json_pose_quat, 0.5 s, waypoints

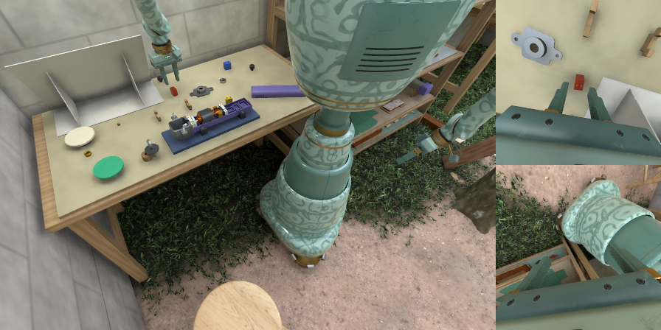R -23 -343 644, 11 44 -89, -53 78 32, 110. L 268 600 847, 0 0 -100, -55 84 0, 37. Base. Camera -665 310 1408, 64 -1 -77, -3 -100 -1
{"right": {"position": [-0.023, -0.343, 0.644], "rotation": [0.117, -0.259, 0.937, 0.205], "gripper": 0.110}, "left": {"position": [0.268, 0.600, 0.847], "rotation": [0.001, -0.287, 0.958, -0.002], "gripper": 0.037}, "base": [0.000, 0.000, 0.000]}

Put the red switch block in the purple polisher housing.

{"left": {"position": [0.273, 0.606, 0.846], "rotation": [0.002, -0.310, 0.951, 0.003]}}
